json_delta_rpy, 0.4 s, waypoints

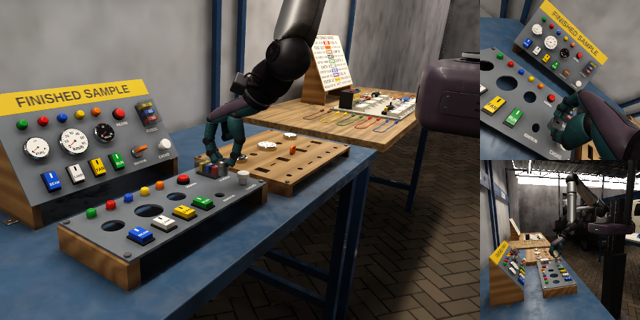R 488 113 88, 3 0 -100, 100 0 3, 21, tips 15 28 124, 24 64 125, 6 65 125, -10 43 56, -22 41 51. Base. Camera 58 682 335, 53 -78 -33, -82 -57 4

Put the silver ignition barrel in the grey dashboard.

{"arm": {"position": {"x": -8.1, "y": 21.9, "z": -26.5}, "grip": 0.07, "thumb": {"thumb_x": 1.8, "thumb_y": 11.7, "thumb_z": -3.8}, "index": {"index_x": -1.1, "index_y": -6.9, "index_z": -2.0}, "middle": {"middle_x": -0.1, "middle_y": -4.9, "middle_z": -1.7}, "ring": {"ring_x": -0.1, "ring_y": 0.2, "ring_z": -0.4}, "little": {"little_x": 0.4, "little_y": 0.0, "little_z": 0.1}}, "base": {"forward": -0.5, "left": 0.4, "turn_left": 0.0}}
